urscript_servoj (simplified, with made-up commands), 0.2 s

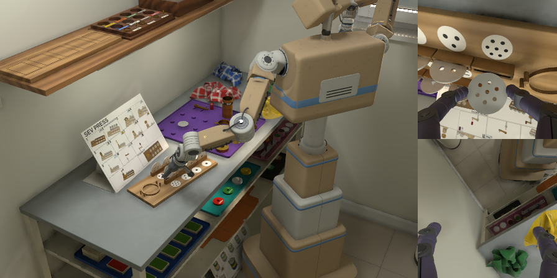R joints -31 143 20 110 -52 33 56, 360 -389 327, 0 0 -100, 0 100 0, 126, tips 0 -74 146, 0 74 147. L joints -51 32 66 69 -61 7 -44, 81 684 71, 63 12 -77, -48 84 -26, 51, tips 0 34 146, 0 -34 146. Torso joints 666. Base. Camera -1530 1181 1285, 78 -33 -53, -39 -92 0
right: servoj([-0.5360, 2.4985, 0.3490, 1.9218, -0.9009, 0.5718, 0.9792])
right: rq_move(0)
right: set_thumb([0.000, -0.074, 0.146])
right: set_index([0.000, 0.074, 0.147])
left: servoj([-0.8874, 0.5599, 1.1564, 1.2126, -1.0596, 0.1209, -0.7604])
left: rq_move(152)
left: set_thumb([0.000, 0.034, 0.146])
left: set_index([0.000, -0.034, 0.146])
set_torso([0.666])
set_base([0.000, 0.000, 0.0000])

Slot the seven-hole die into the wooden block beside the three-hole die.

left: servoj([-0.8774, 0.5694, 1.1451, 1.1958, -1.0530, 0.1225, -0.7653])
left: rq_move(182)
left: set_thumb([0.000, 0.021, 0.143])
left: set_index([0.000, -0.017, 0.142])
set_base([0.000, 0.000, -0.0002])
